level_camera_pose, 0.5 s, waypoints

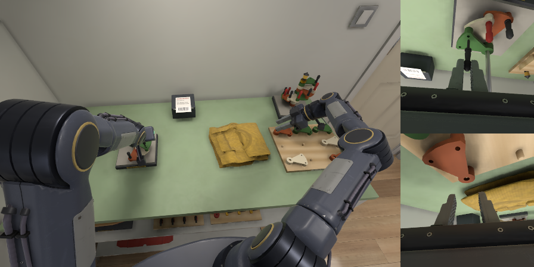R 364 659 617, -63 75 20, -31 0 -95, 36. L -227 587 481, -13 81 57, -98 0 -22, 10. Base. Head -15 49. Camera 728, 0 76 65, 100 0 0
R591665404437575520469500405036 L443647370487581557402500478010 B500500500 E500500

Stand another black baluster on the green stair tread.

L444647370485580558402498478001
